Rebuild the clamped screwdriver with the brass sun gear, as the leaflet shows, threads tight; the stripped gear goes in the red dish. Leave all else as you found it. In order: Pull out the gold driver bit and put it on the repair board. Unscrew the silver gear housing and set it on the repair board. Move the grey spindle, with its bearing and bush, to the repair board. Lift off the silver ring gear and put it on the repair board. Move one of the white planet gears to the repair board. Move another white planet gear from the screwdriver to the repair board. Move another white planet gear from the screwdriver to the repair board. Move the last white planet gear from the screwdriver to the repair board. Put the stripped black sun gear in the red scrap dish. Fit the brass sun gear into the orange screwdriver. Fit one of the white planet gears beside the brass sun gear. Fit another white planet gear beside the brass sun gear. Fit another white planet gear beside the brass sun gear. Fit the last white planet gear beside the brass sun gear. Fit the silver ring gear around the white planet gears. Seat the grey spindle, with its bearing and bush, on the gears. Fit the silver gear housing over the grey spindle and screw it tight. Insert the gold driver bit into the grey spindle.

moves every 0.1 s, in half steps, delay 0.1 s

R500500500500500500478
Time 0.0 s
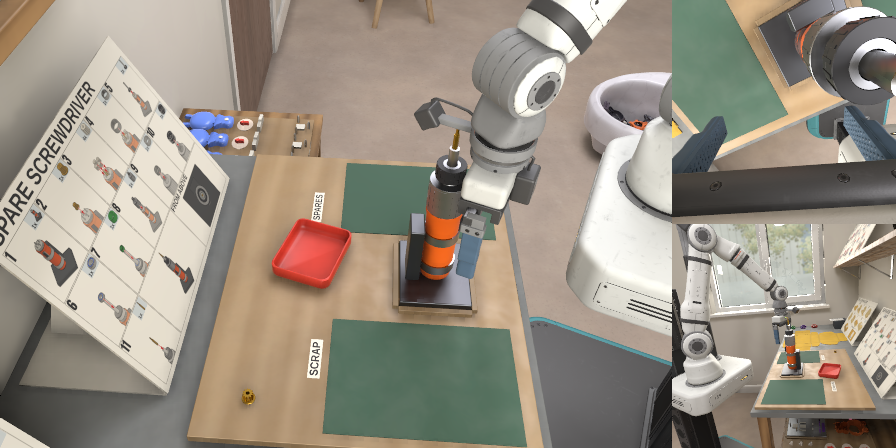C544 R542641395500600500543500590110e605523431

R503488497
R508468493500500500460
R509440490500500500466
R506418494500500500460
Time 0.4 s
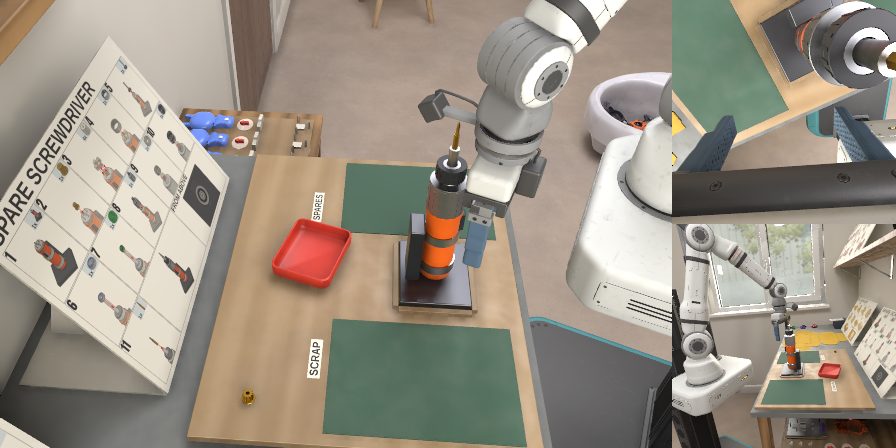C544 R543636394500600500543500590087e608523432

R501402502500496500462
R497396510499488498460
R490400519499478498460
R481410530500472500467
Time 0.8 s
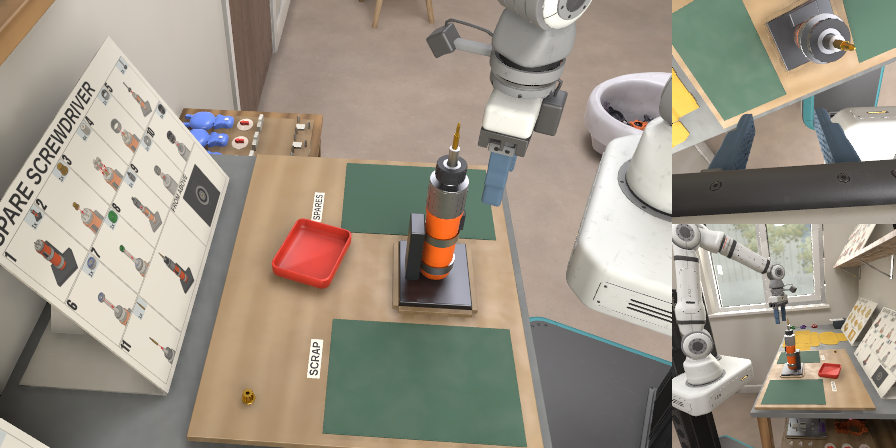C544 R543614395500600500538500593051e617521437

R473430543500470500500
R469454556500468500500
R467484558502472499500
R472508552502478499500
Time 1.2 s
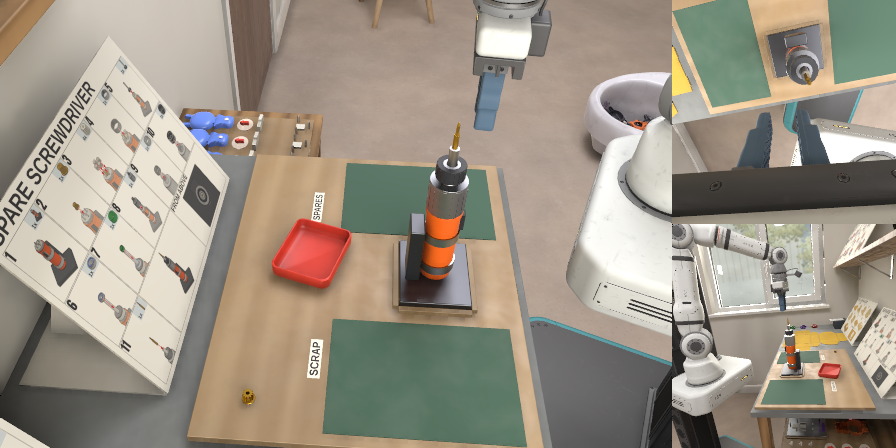C544 R538601405500600499515501599022e621520441

R481514536500486500500
R491508516
hold
hold
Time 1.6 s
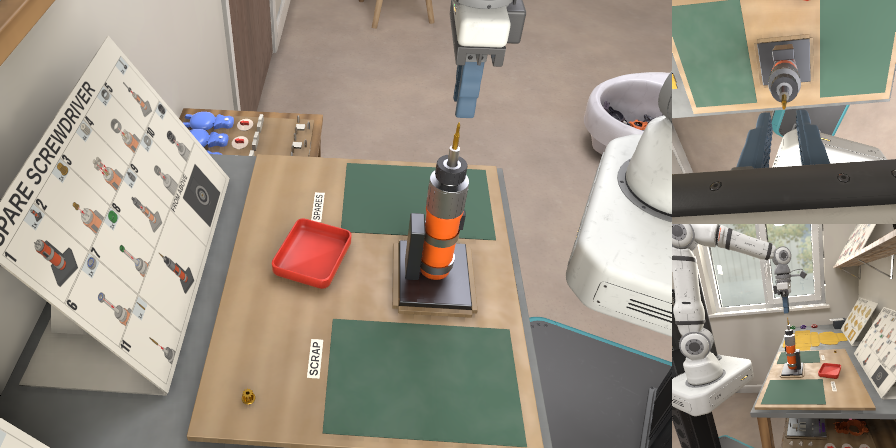C544 R534603412500600499507501600022e619520441

hold
R500504500
R498528501
R498552501
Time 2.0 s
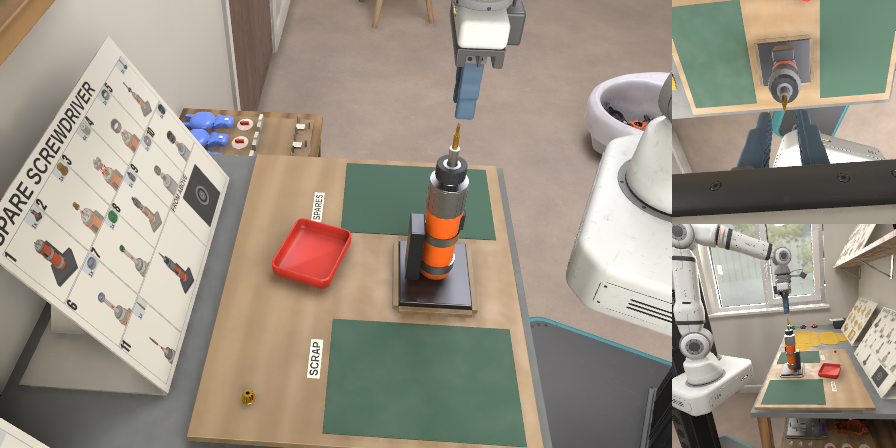C544 R534604412500600500507500600022e619520441

R498554501502498499500
R500542500
R500528500
R501516502
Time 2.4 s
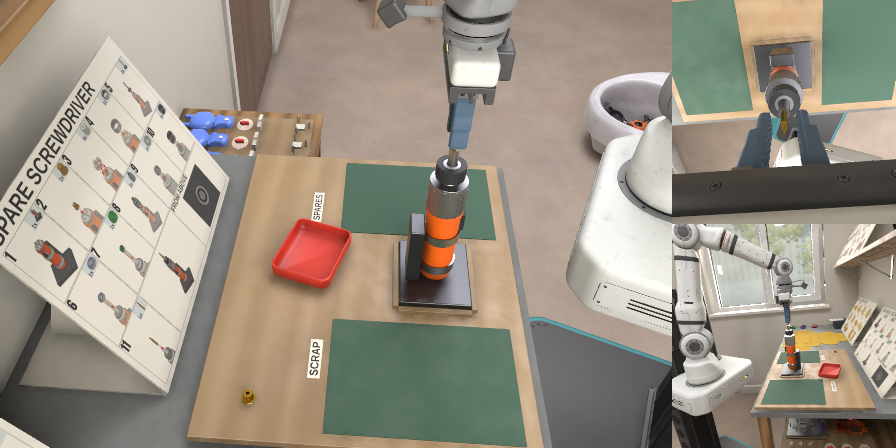C544 R534615412500600500506499600022e615521439

R500508500
R500502500
hold
R500498500500500500478
hold
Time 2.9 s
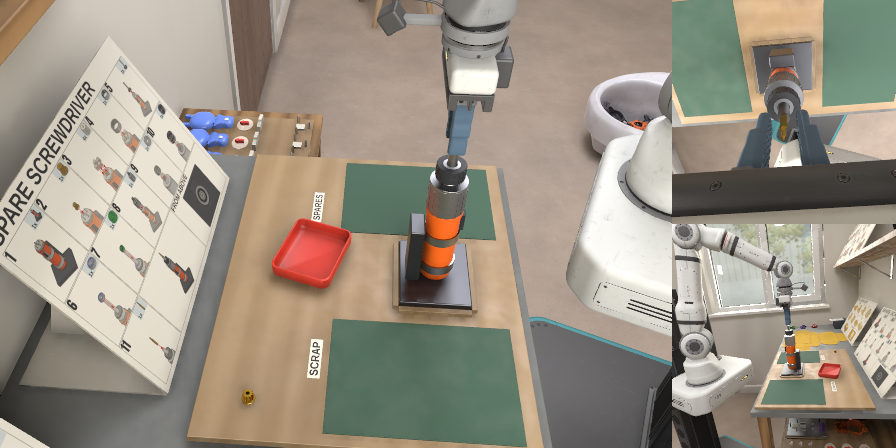C544 R534616412500600500506500600022e615521439

hold
hold
hold
hold
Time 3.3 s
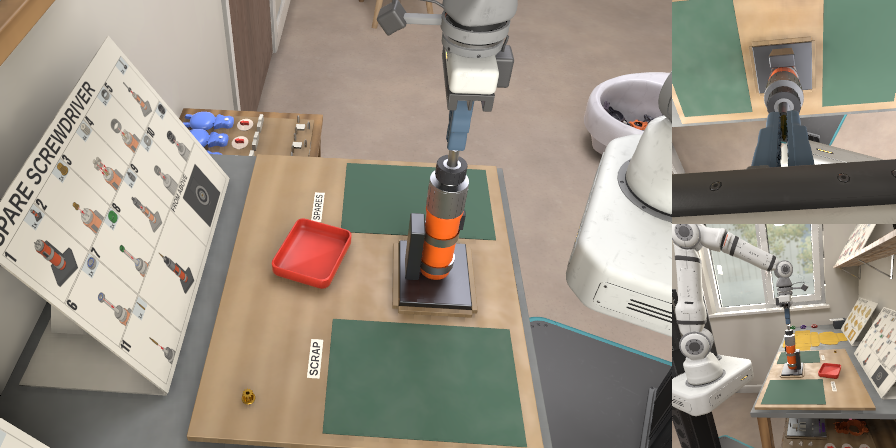C544 R534616412500600500506500600005e615521439

hold
hold
R500482500
R500466500
R495464493
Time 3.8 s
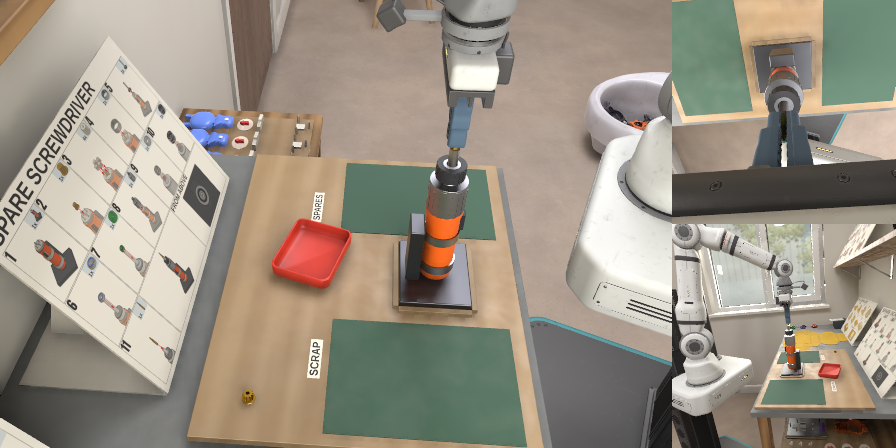C544 R534614412500600500506500600005e615521439

R490478482
R477504466
R468530452
R463554443
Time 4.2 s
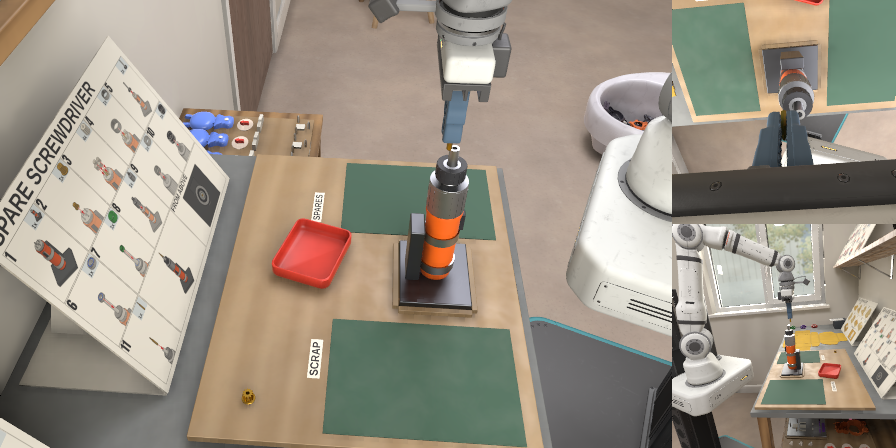C544 R530612407500600501506499600005e613521438

R462568441
R464576445
R465580449
R470584451
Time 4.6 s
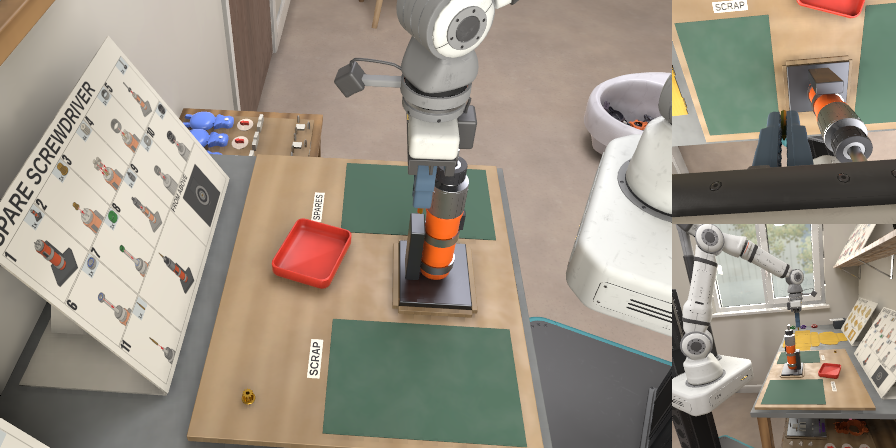C544 R522627394501600501506499600005e599525430

R472586457
R476590462
R477594466
R481594471
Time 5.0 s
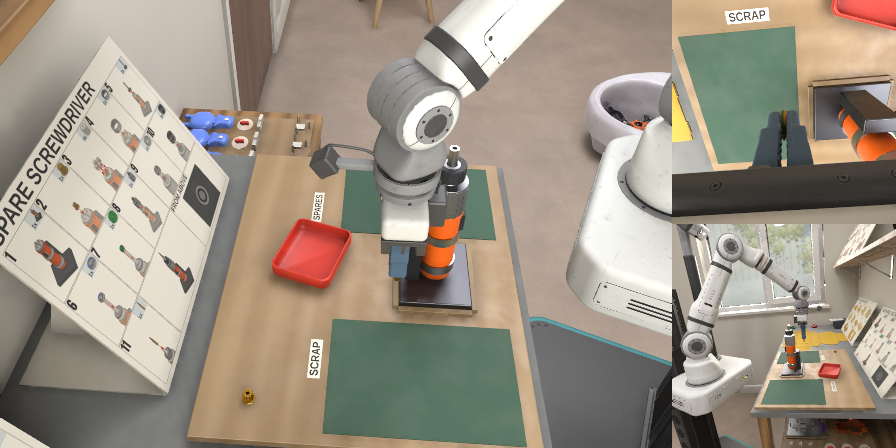C544 R516646385501600501506499600005e585533421

R486594477
R492584488
R496568495
R499548498
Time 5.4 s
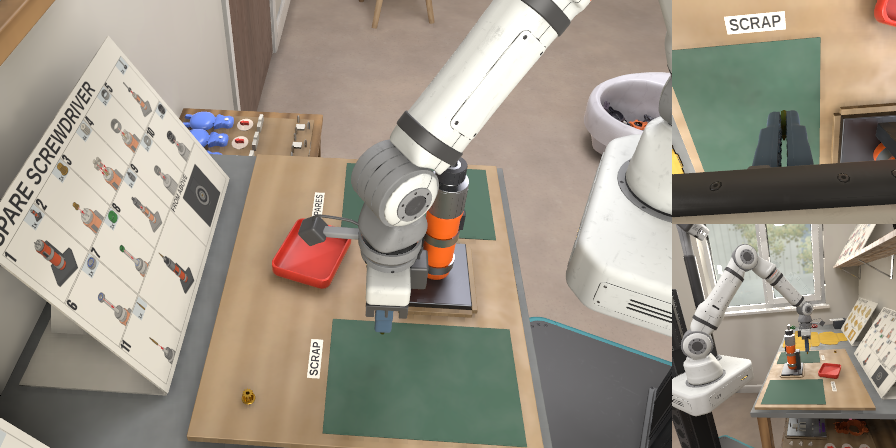C544 R513666381501600501506499600005e573542413

R500532500
R500518500
R500510500
hold
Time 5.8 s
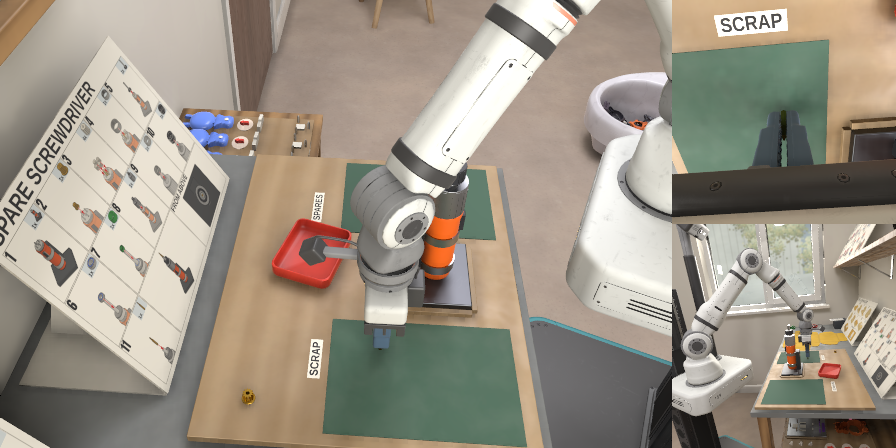C544 R513672381500600500506500600005e569546411

hold
R500504500500502500517
hold
R500504500500500500500
hold
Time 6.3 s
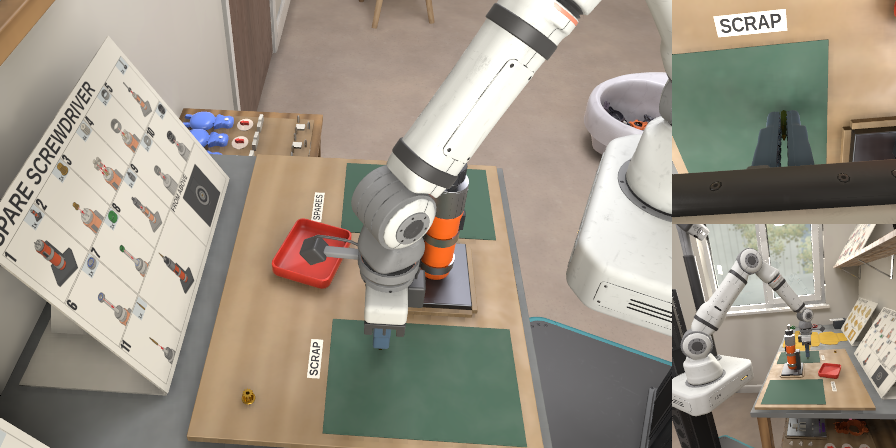C544 R513672381500600500507500600010e569546411

hold
hold
hold
hold
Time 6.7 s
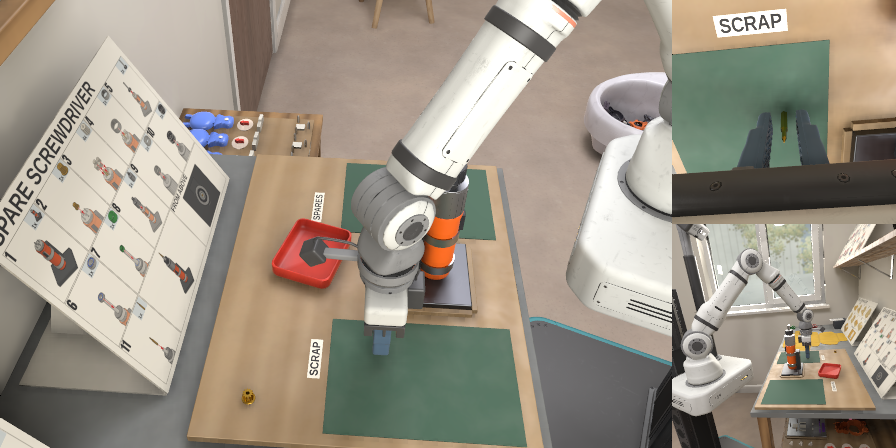C544 R513672381500600500507500600022e569546411

R500484500
R500468500
R500454500
R500444500500506500507
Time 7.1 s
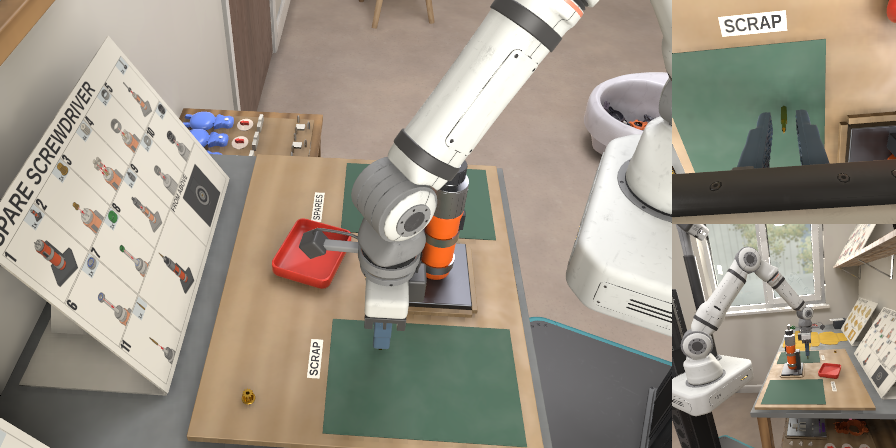C544 R513668381500600500507500600022e571544412

R503428503500532500500
R507416508500562500512
R510416516500582500500
R512422521499590498507
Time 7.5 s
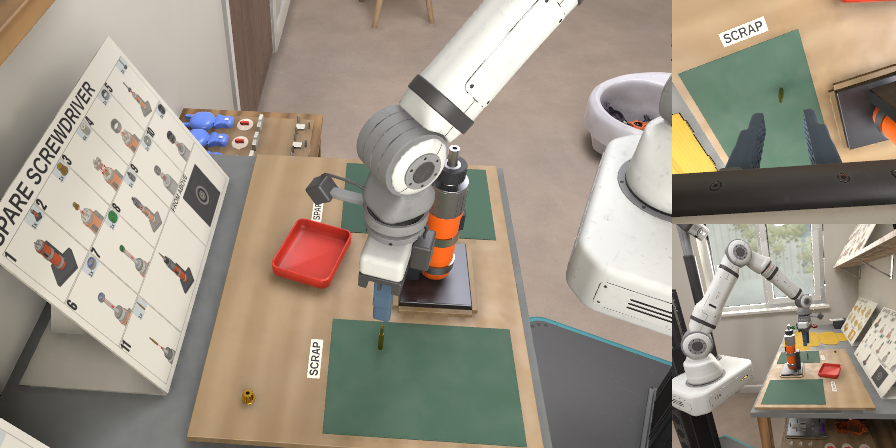C544 R514652382499600500538500592035e578538416

R517428526499594498500
R521434531500594500506
R523440534502594499500
R523444536502594499507
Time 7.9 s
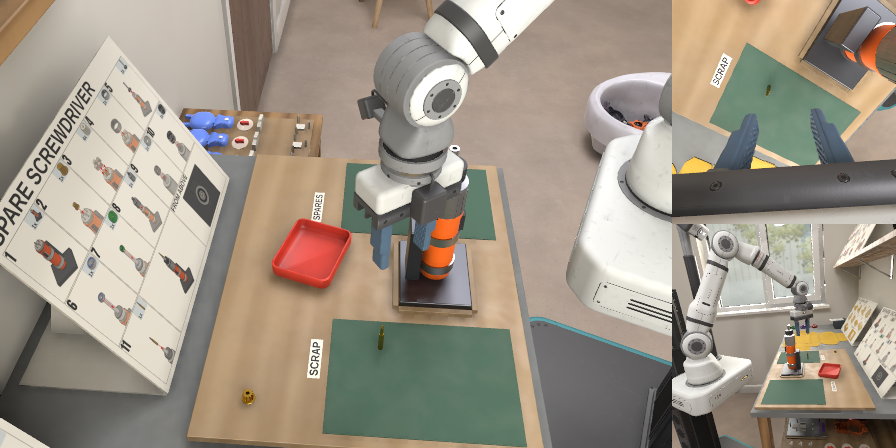C544 R518636388500600500589500545048e588530423

R525448540500594500500
R528452543500592500507
R532456548499592498500
R536458553499592498500
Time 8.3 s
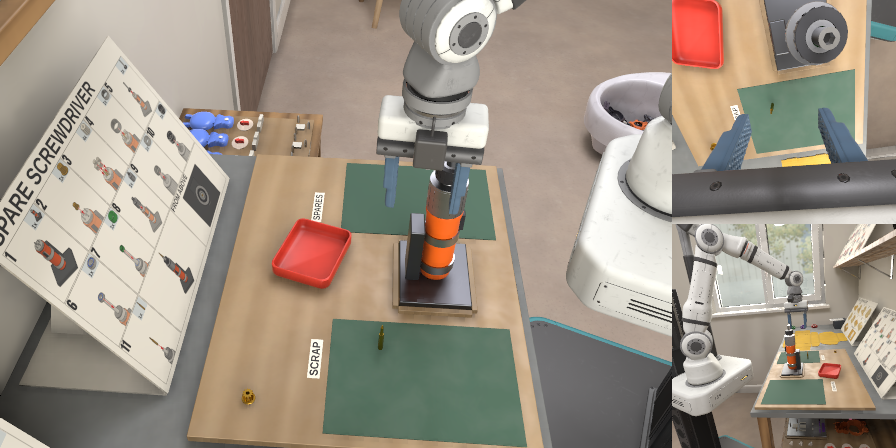C544 R524625397500600500597500476062e599525430

R540468558502588499500
R538482559502580499500
R529504545502562499500
R519526529502542499500
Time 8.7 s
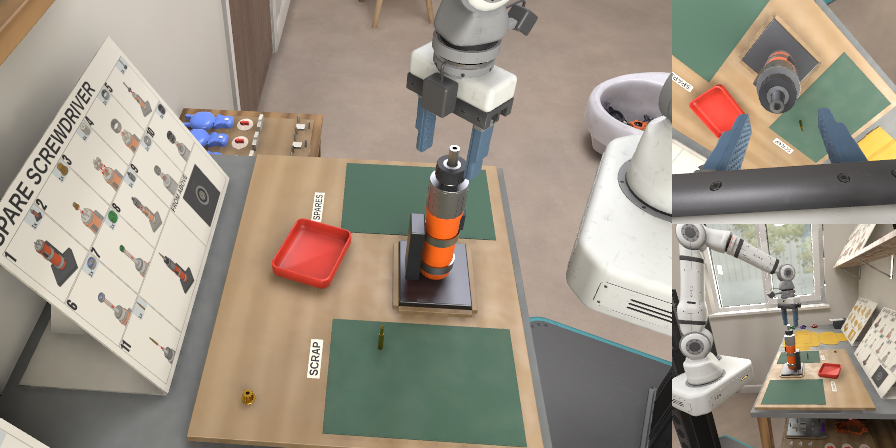C544 R532620409500600500564500423062e611522437

R509550514500522500500
R503564503
R500558500
R500544500
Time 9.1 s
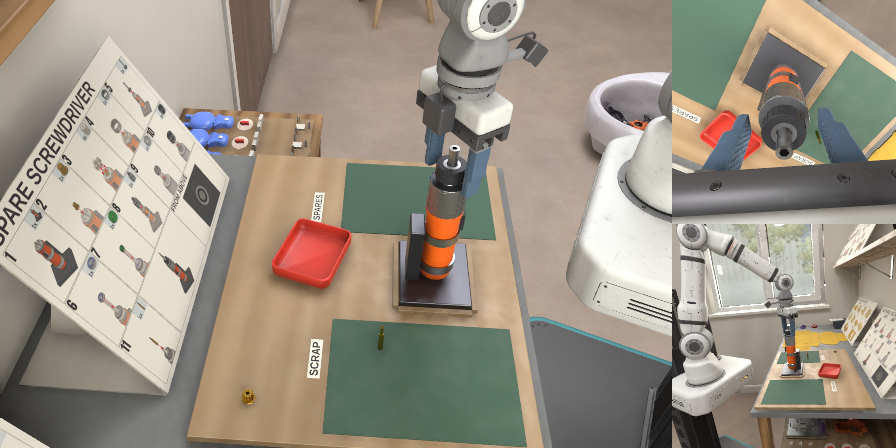C544 R534631412500600500552500415062e609522437

R500530500500500500500
R500518500500500500460
R500508500500500500460
R500500500500500500460
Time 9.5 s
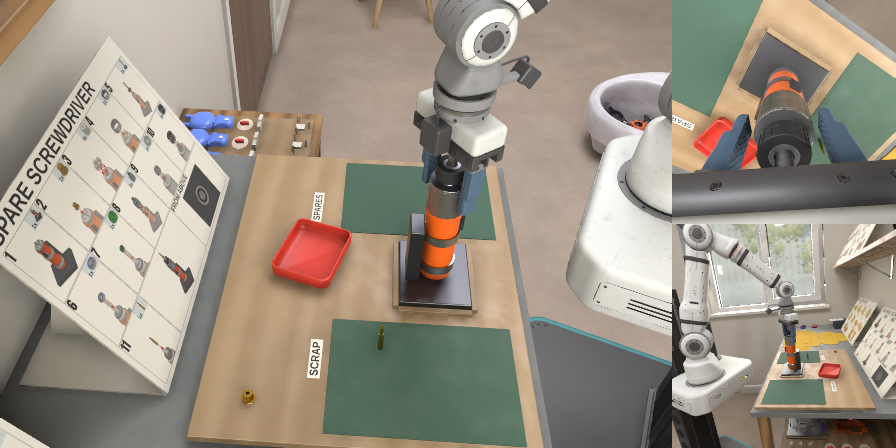C544 R534637412500600500553500415061e605523436

R500498500500500500460
R500498500500500500460
R500498500500500500490
R500498500500500500490
R500498500500500500490
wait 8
R500496500500450500500
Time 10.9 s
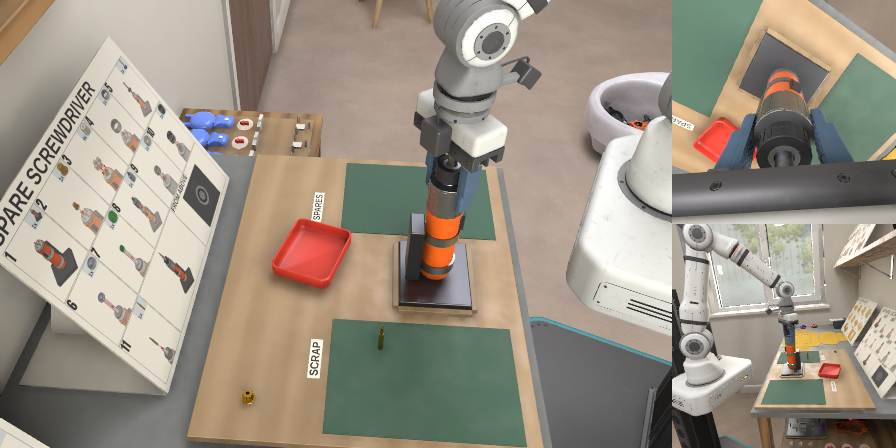C544 R534637412500600500552500415048e605523436

R498496501500400500500
R498496501500382500500
R498496501500382500500
R498496501500382500500
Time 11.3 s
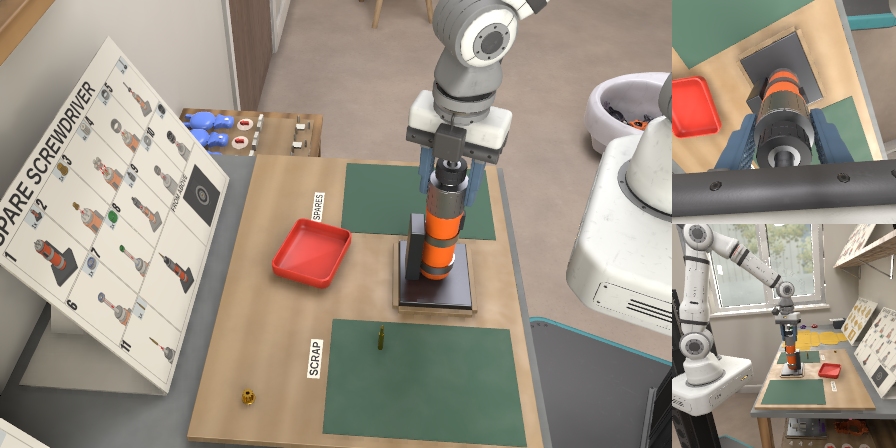C544 R534637412500600500595500469048e605523436

R500496500500382500500
R500496500498382501500
R500496500498382501500
R500496500498382501500
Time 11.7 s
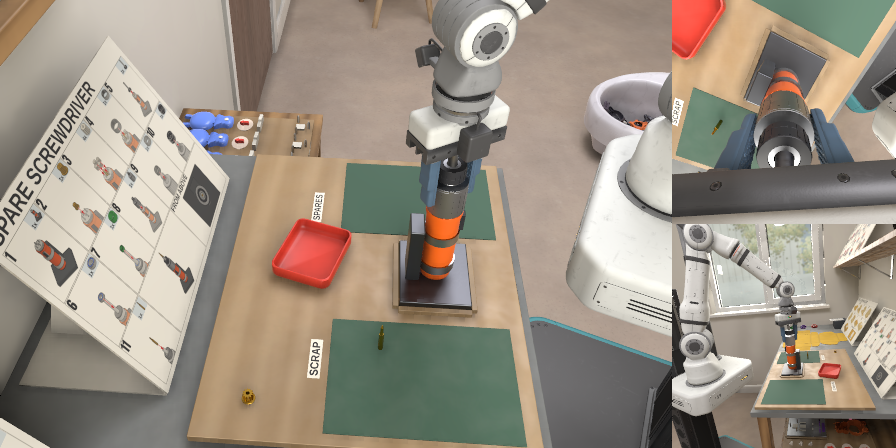C544 R534637412500600500584500554048e605523436

R500496500498382501500
R500496500498382501500
R500496500498382501500
R500496500498382501500
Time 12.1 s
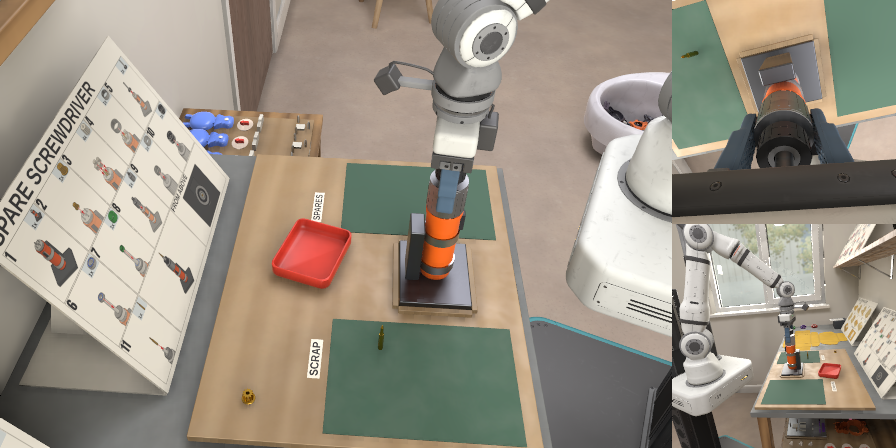C544 R534637412500600501510499600048e605523436

R500496500498382501500
R500496500498380501500
R500496500498380501500
R500496500498382501500
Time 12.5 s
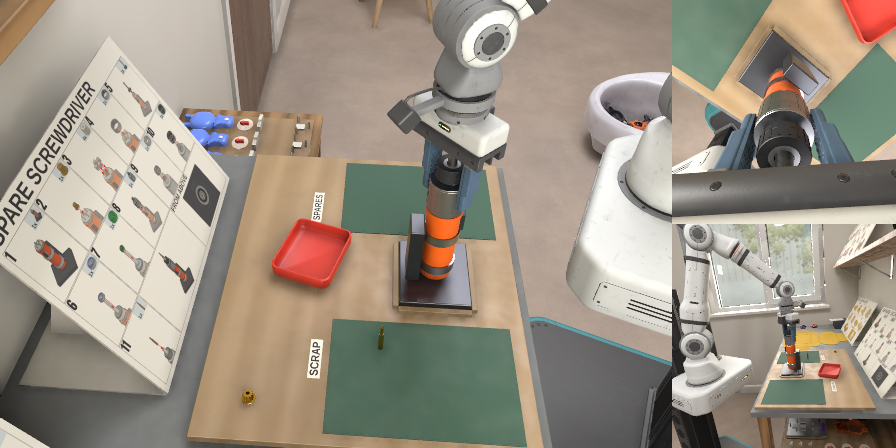C544 R534636412500600501428499569048e605523436

R500496500497382499500
R500496500497382499500
R502496499497382499500
R500496500499382498500
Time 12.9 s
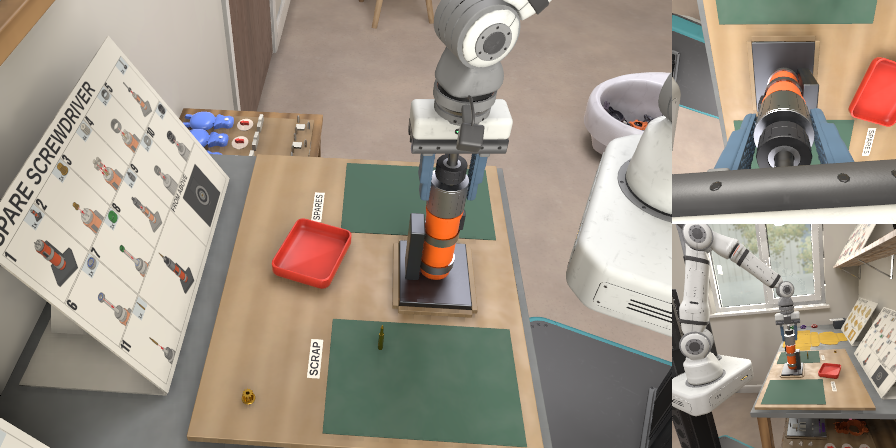C544 R534636412499600500401500487048e605523436

R501496502499382498500
R501496502499382498500
R501496502500382500500
R501496502500382500500
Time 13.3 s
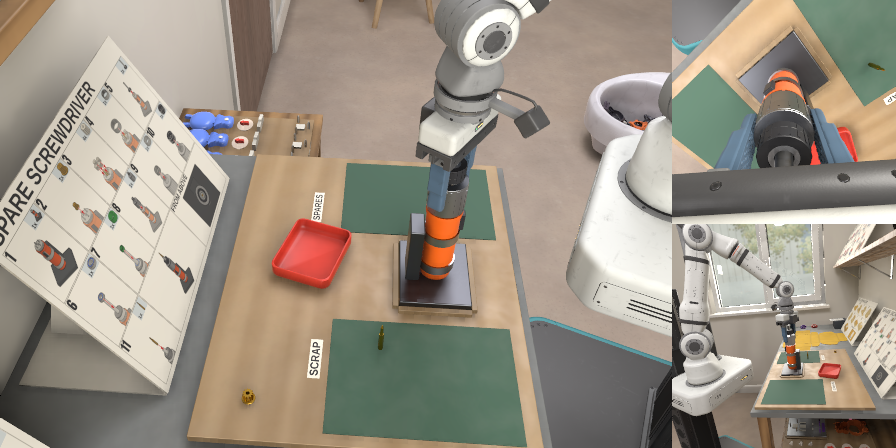C544 R534636412500600500448500415048e605523436

R501496502500390500511
R500496500500432500500
R500496500500476500500
hold
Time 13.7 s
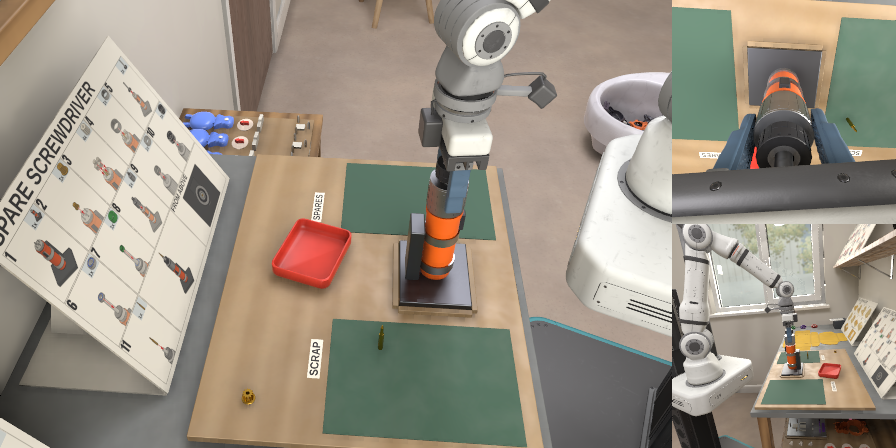C544 R534636412500600500509500400054e605523436

hold
hold
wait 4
R500502500
hold
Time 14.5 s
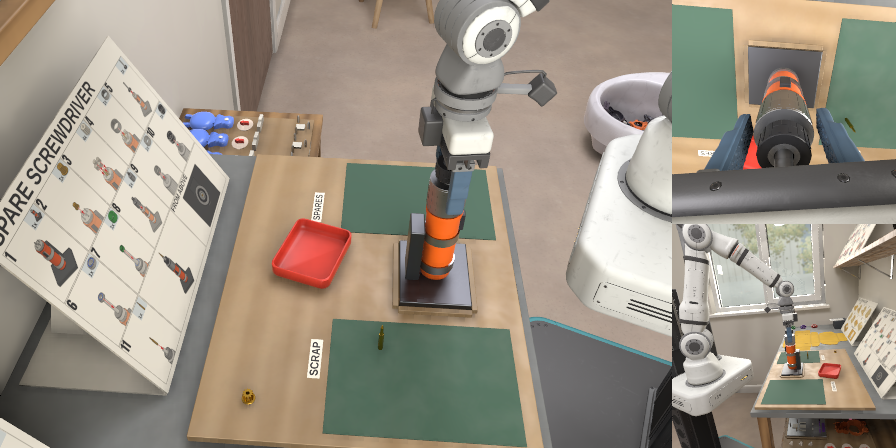C544 R534636412500600500509500400059e606523436

hold
hold
R498500501500550500500
R496500501500600500500
R498500501500616500500
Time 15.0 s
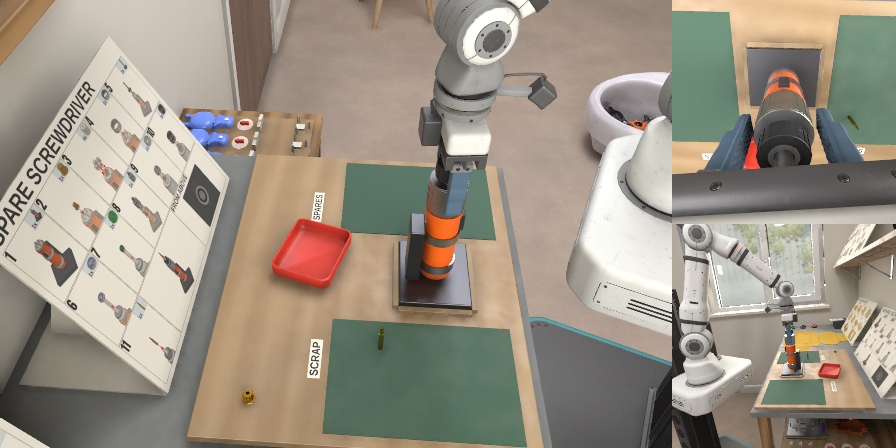C544 R534636412500600500494500400059e605523436

R500500500499618498500
R500498500499618498500
R501498502502618499500
R501500502502618499500
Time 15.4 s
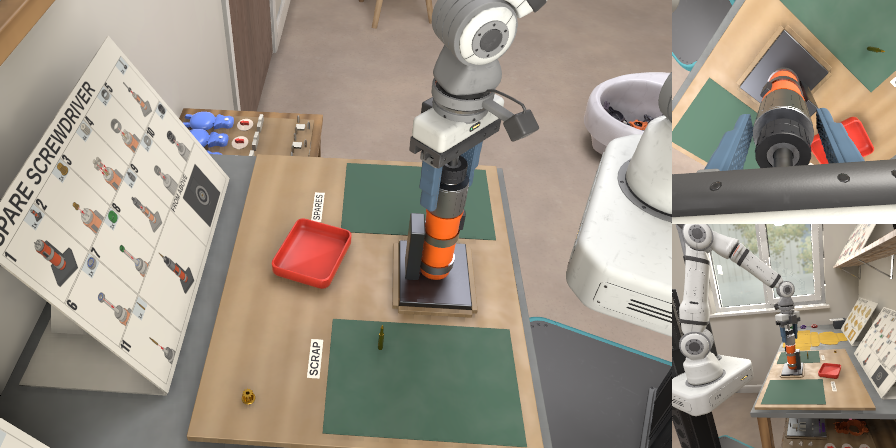C544 R534636412500600499419500442059e605523436

R502500499500618500500
R500500500500618500500
R500500500500618500500
R500500500500618500500
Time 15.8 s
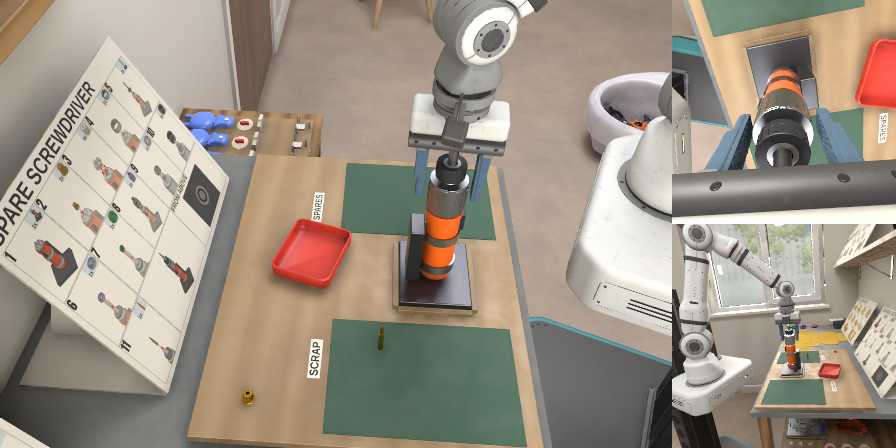C544 R534636412500600500404500527059e605523436

R502500499499618498500
R502498499499618498500
R500500500500618500500
R500500500500618500500
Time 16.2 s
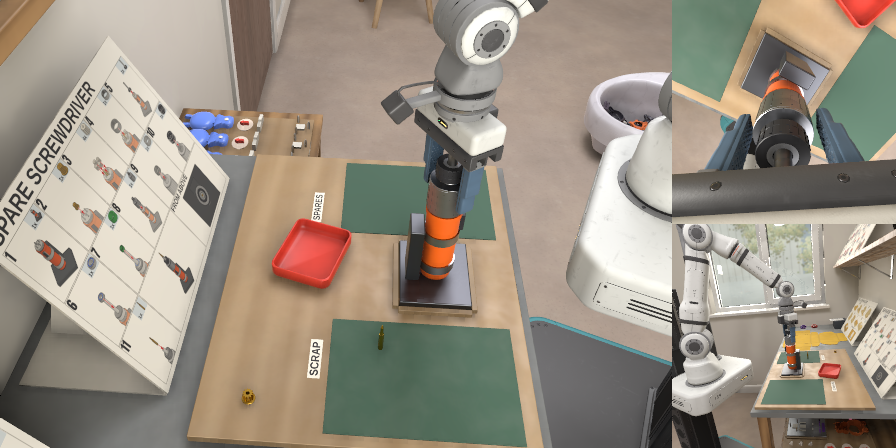C544 R534636412500600500461500592059e605523436

R500500500500618500500
R500500500500618500500
R499500498500618500500
R499498498499618498500
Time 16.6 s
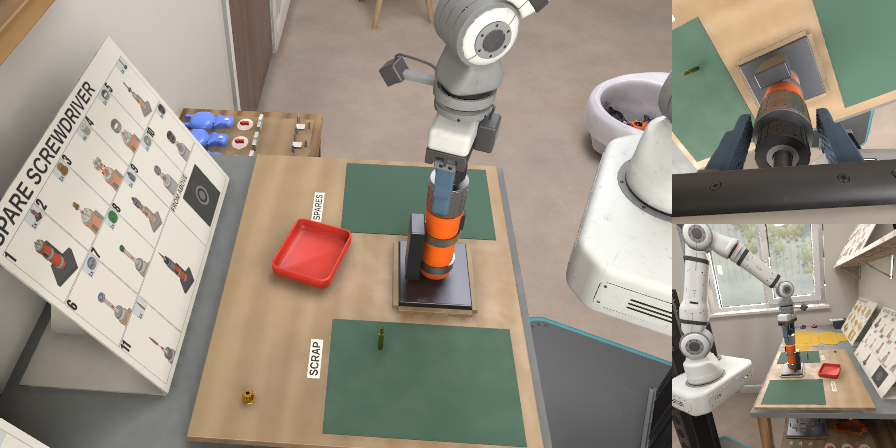C544 R534636412500600500547500588059e605523436

R500498500499618498500
R500500500500618500500
R502500499500618500500
R500500500500618500500
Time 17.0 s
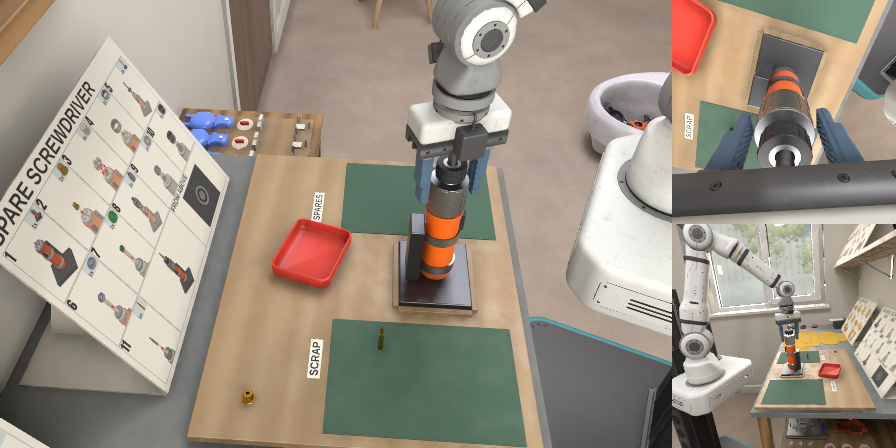C544 R534636412500600500598500518059e605523436

R500500500502618499500
R500500500500618500500
R500500500500608500460
R500498500500568500460
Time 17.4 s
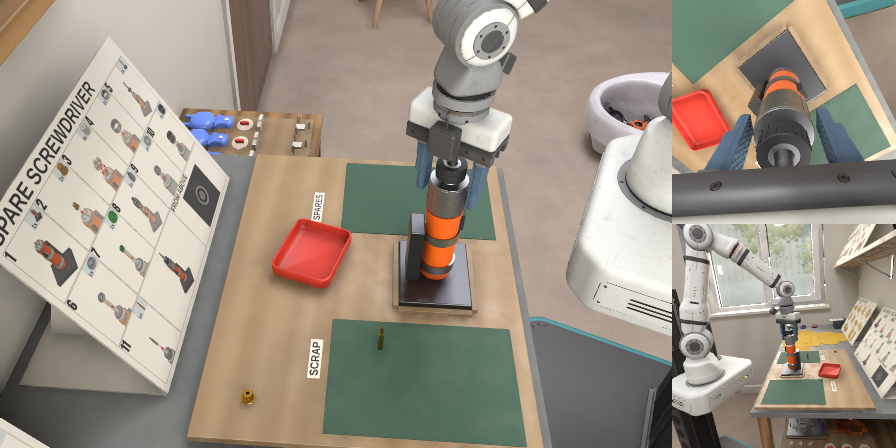C544 R534636412500600500576500434059e605523436

R498500501500524500460
R500500500500504500460
R500500500500500500490
R500500500500498500490
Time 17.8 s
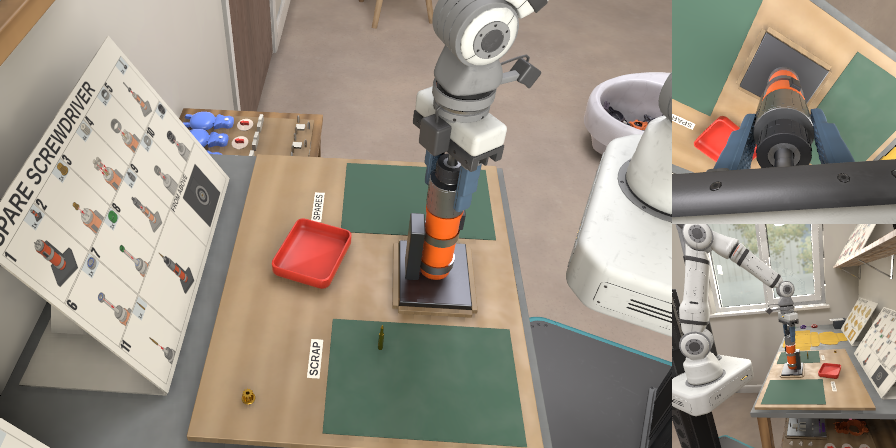C544 R534636412500600500552500415048e605523436

R500500500500498500490
R500500500500500500500
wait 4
R500500500500450500500
R500500500500400500500
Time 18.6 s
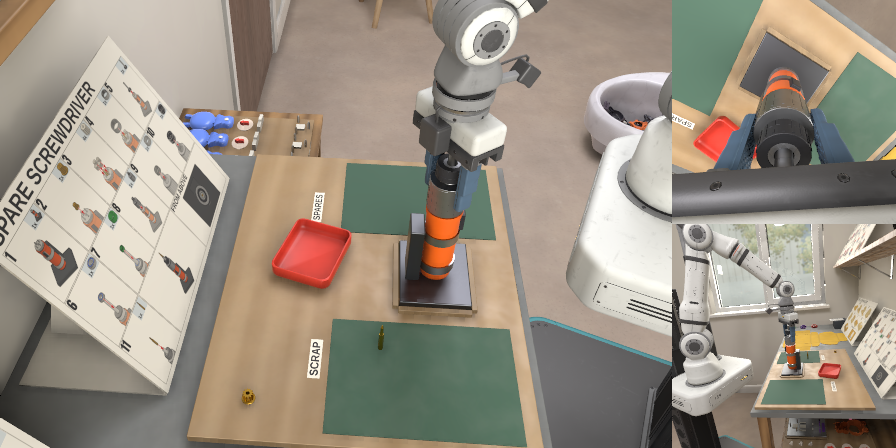C544 R534636412500600500553500415048e605523436

R500500500500384500500
R502500499500384500500
R502500499500382500500
R502500499500382500500
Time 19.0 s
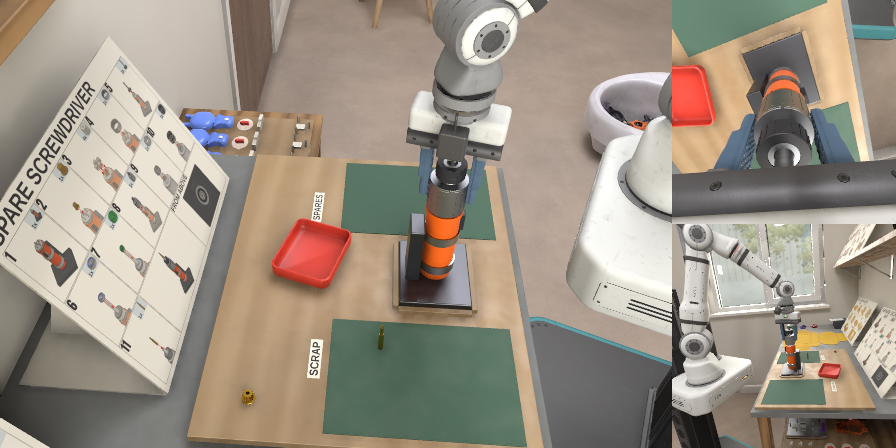C544 R534636412500600500598500479048e605523436

R502500499500382500500
R502500499498382501500
R503500501498382501500
R503500501498382501500
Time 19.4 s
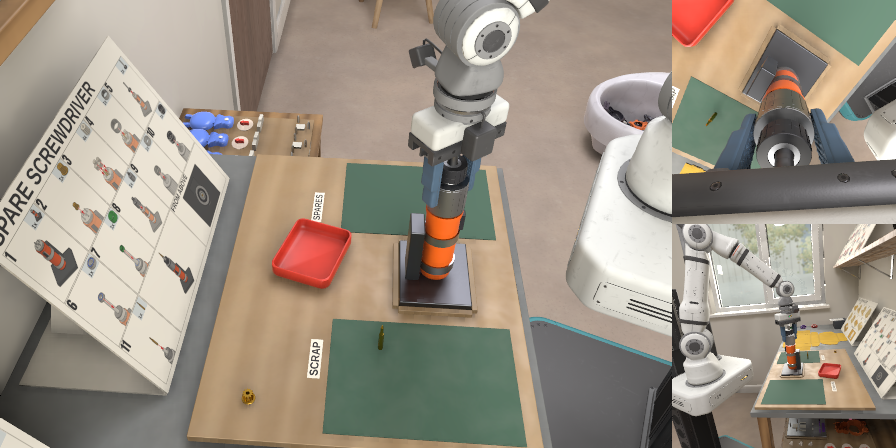C544 R534636412500600500577500564048e605523436

R503500501498382501500
R503500501498382501500
R501500502498382501500
R501500502498382501500
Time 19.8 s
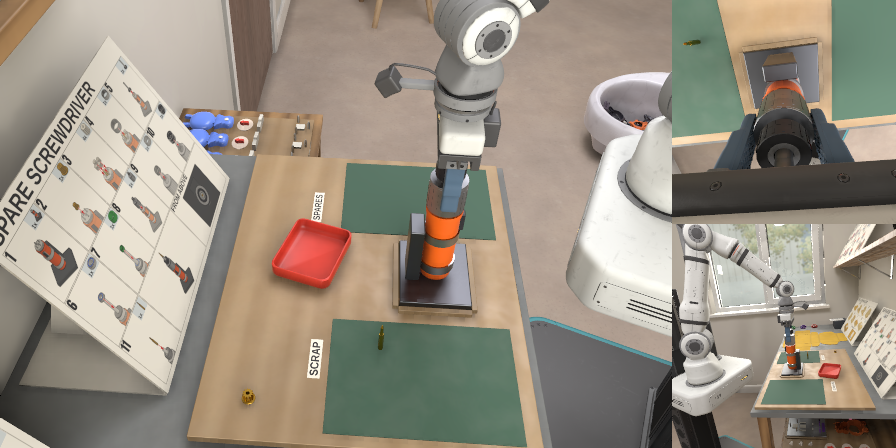C544 R534636412500600501499499600048e606523436

R501500502498382501500
R501500502498382501500
R501500502500382500500
R501500502500382500500
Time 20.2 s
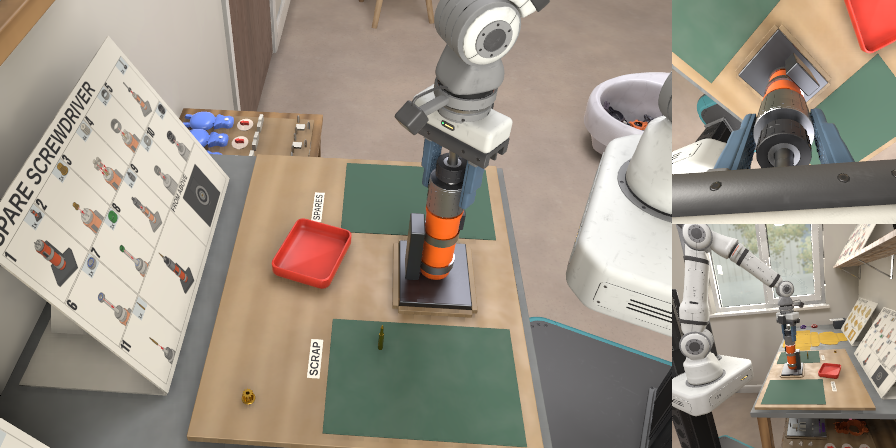C544 R534636412500600500421499561048e606523436

R501500502500382500500
R501500502500382500500
R501500502500382500500
R500500500500382500500
